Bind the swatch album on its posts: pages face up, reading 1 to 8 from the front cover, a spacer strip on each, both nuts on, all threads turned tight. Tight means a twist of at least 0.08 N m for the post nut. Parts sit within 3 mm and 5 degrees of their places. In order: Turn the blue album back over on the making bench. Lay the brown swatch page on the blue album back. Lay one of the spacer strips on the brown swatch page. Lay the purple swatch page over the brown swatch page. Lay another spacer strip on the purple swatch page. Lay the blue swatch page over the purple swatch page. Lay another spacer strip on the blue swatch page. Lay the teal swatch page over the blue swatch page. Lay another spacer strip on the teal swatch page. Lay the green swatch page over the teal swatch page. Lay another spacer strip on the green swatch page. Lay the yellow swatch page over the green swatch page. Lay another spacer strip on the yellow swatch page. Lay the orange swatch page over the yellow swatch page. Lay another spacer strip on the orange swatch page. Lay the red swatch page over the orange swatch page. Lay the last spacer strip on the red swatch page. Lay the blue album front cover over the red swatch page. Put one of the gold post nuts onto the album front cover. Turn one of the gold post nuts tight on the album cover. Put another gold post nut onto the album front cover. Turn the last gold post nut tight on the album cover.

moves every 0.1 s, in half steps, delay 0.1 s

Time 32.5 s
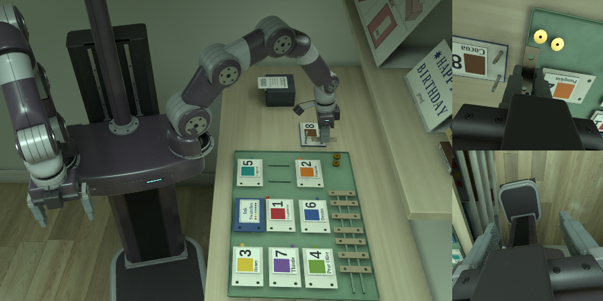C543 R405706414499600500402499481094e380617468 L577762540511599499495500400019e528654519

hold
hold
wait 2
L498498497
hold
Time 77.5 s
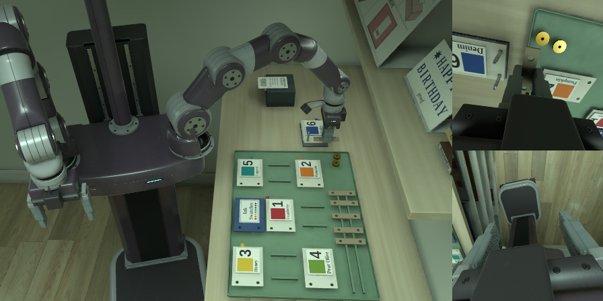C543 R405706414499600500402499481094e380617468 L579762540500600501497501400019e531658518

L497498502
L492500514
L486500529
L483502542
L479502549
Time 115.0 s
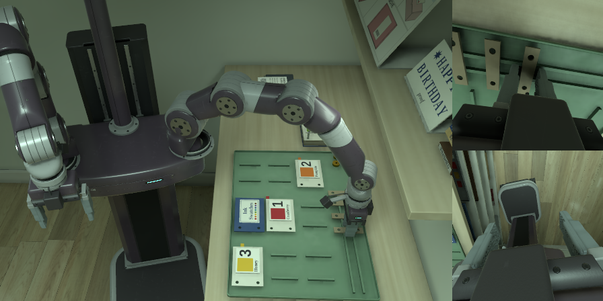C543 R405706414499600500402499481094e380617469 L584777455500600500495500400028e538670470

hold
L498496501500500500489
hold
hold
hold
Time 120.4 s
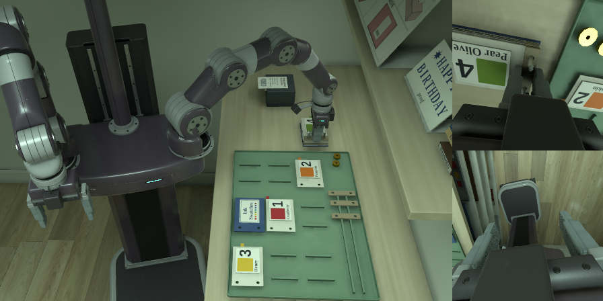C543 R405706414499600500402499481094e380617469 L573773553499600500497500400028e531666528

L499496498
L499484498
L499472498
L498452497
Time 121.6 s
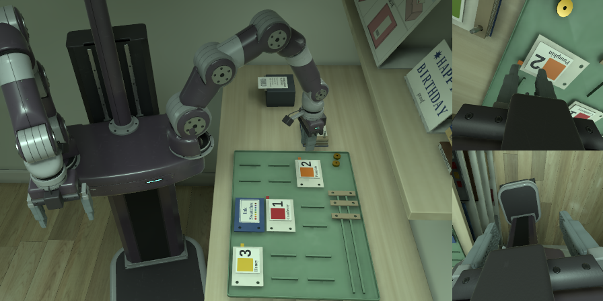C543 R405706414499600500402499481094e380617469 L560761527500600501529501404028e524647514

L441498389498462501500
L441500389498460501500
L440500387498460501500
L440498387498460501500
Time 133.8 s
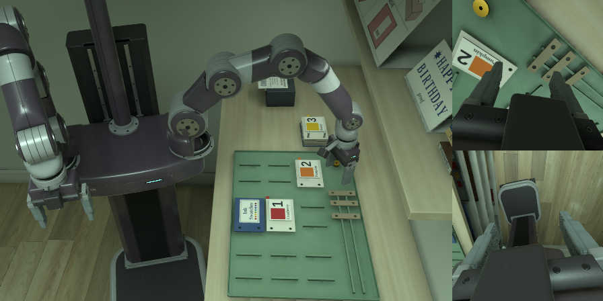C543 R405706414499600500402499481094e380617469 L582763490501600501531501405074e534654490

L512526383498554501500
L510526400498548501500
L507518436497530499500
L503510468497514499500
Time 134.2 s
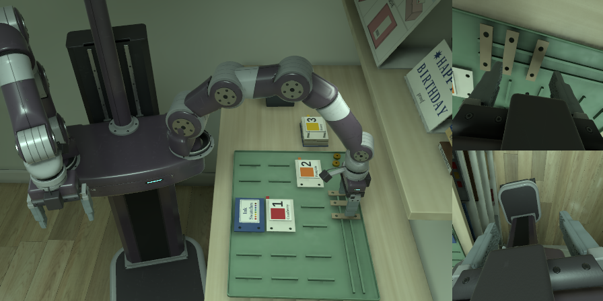C543 R405706414499600500402499481094e380617469 L584768471500600501499501400074e536660480

L500504488497506499500
hold
hold
hold
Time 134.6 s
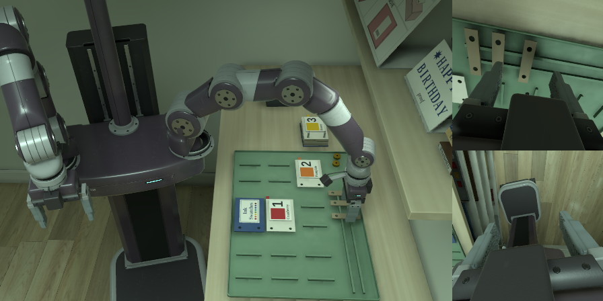C543 R405706414499600500402499481094e380617469 L585769468500600500495500400074e537661477

hold
hold
hold
L498498504
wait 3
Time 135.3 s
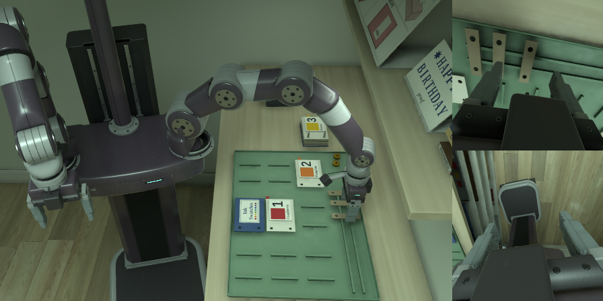C543 R405706414499600500402499481094e380617469 L585769468500600500495500400074e537661478

L498506501500500500460
L497514502500500500460
L497520502500500500462
L498522501
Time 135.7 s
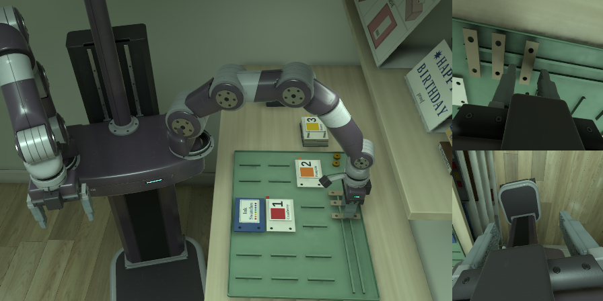C543 R405706414499600500402499481094e380617469 L584772469500600500495500400027e538664478

L498522501
L498520501
L498514501
L497508499
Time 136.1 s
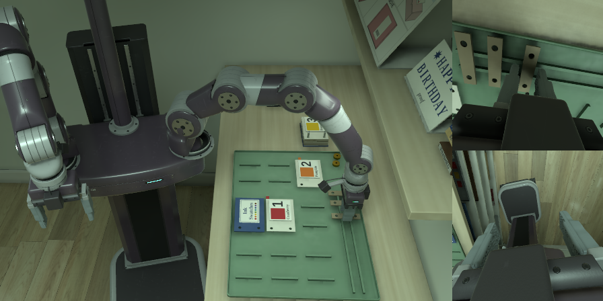C543 R405706414499600500402499481094e380617469 L585777469500600500495500400027e539667477

hold
L498500501
hold
hold
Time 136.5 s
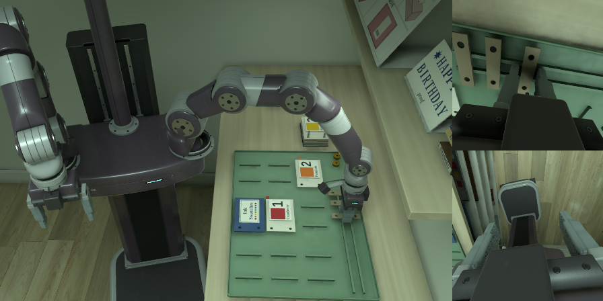C543 R405706414499600500402499481094e380617469 L584778468500600500495500400027e539667477

L500496500499500498489
hold
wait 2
L497496502500500500497
L497486502
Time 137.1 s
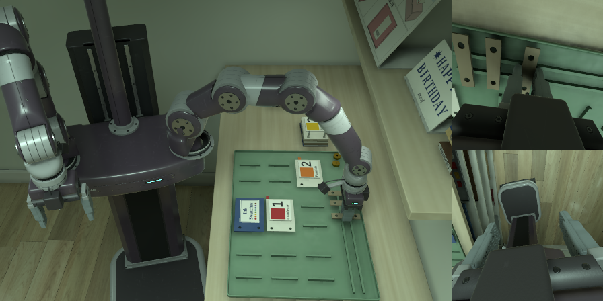C543 R405706414499600500402499481094e380617469 L585777468501600500495500400019e539667477

L498470504
L496444516
L496426537
L492438571
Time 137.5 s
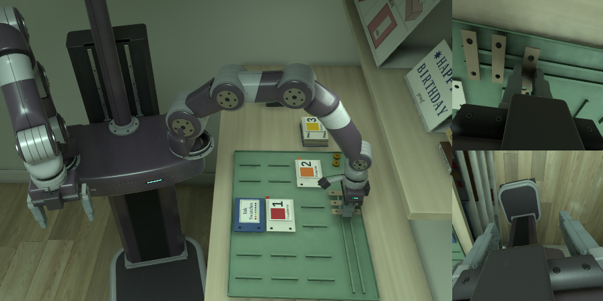C543 R405706414499600500402499481094e380617469 L584771470501600500495500400019e537662479

L489464601501500502500
L488484620
L488496629
L486498632501498502500
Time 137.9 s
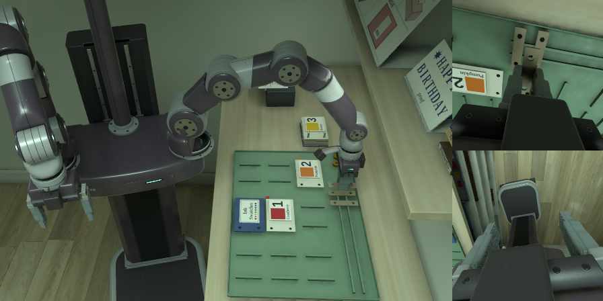C543 R405706414499600500402499481094e380617469 L582762493500600500495500400019e534654495

L486498632
L486498632502498499500
L487498630
L488500617
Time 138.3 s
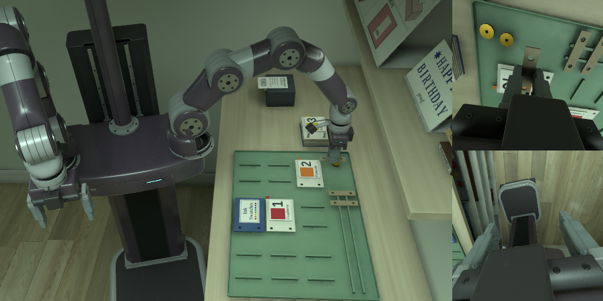C543 R405706414499600500402499481094e380617469 L579762522500600500497500400019e532655511

L489500598
L493498564
L496498532
L497498511
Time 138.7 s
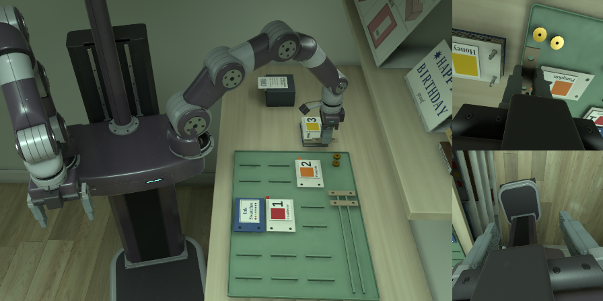C543 R405706414499600500402499481094e380617469 L577762540500600500497500400019e531657519

hold
hold
L500500500
hold
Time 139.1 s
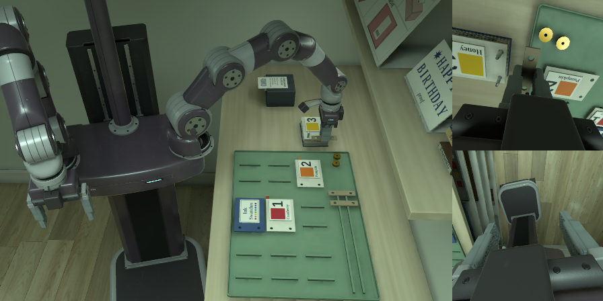C543 R405706414499600500402499481094e380617469 L577762541500600500497500400019e531657519

L498498501
L494500513
L488502528
L485502538
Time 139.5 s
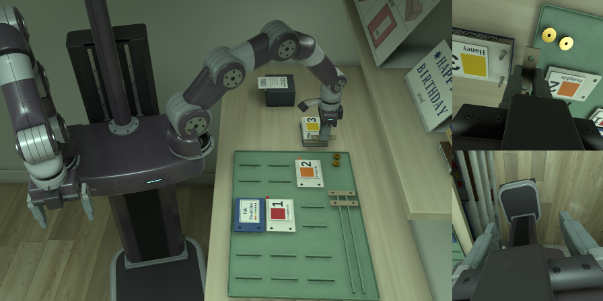C543 R405706414499600500402499481094e380617469 L576763544500600500497500400019e530658521

L484502544
L486502540
L492500530
L494502517
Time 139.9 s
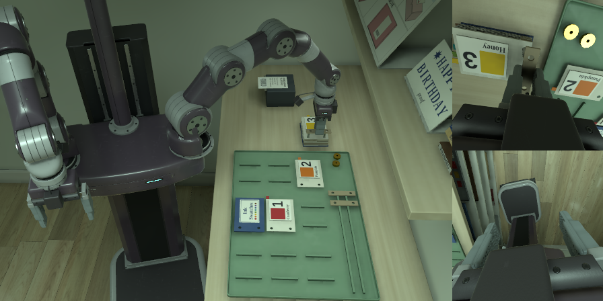C543 R405706414499600500402499481094e380617469 L574763553500600500497500400019e529659526

L496502505
L498504501
L497508499
L497514499
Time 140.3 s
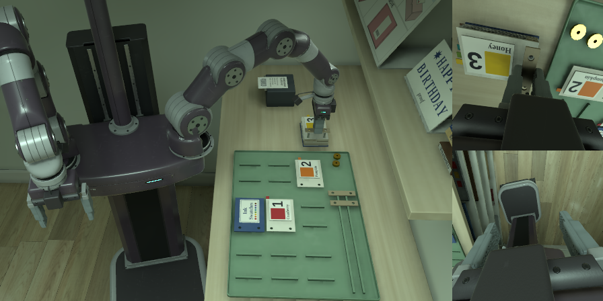C543 R405706414499600500402499481094e380617469 L573765554500600500497500400019e529660527

L499518498
L499522498
L499526498
L498520501
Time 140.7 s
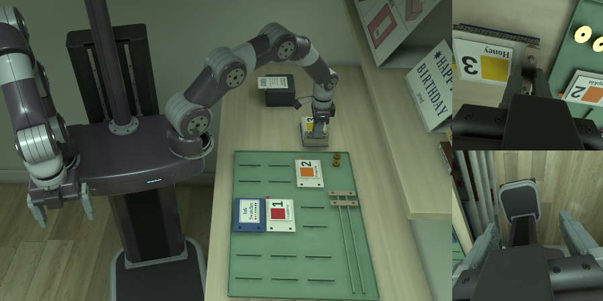C543 R405706414499600500402499481094e380617469 L573769554500600501497501400019e530663527

L497510499
L499502498
hold
hold
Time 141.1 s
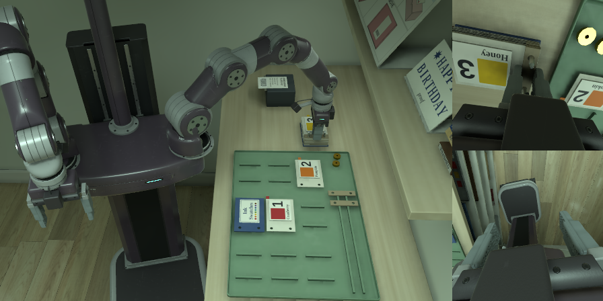C543 R405706414499600500402499481094e380617469 L573772554500600501497501400019e531665528

hold
L499500498500500500509
hold
hold
hold
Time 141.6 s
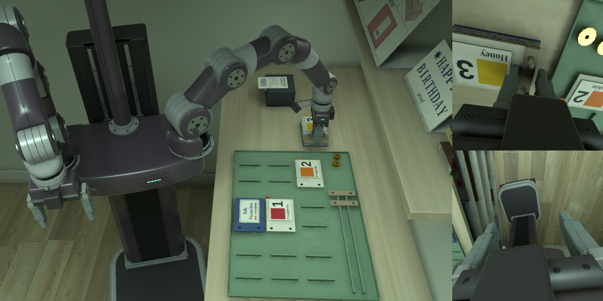C543 R405706414499600500402499481094e380617469 L573772554500600500497501400028e531665528

L497490499
L497480499
L498464497500498500500
L497448495500494500500
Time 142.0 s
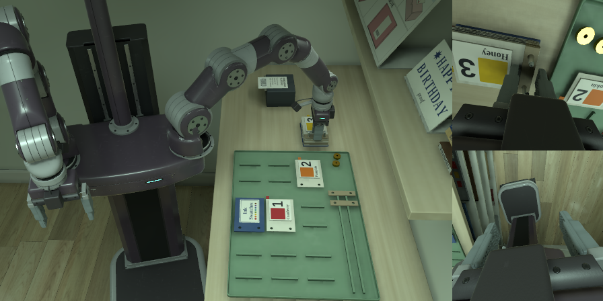C543 R405706414499600500402499481094e380617469 L573770554500600501497501400028e531664528

L495450482500480500500
L488472463500462500500
L484488444500442500500
L481496430500424500500
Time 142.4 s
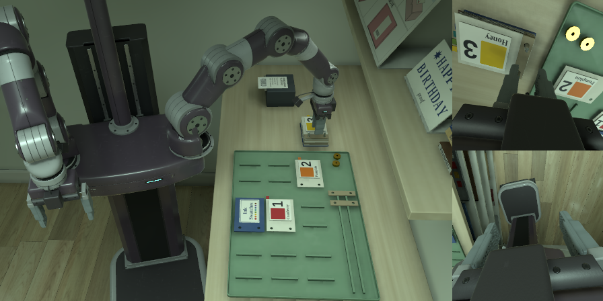C543 R405706414499600500402499481094e380617469 L572762550501600501513501401028e528656524

L478498421498414501500
L477498419498410501500
L477500416500410500500
Re500502500 L477508416500410500500e506482458
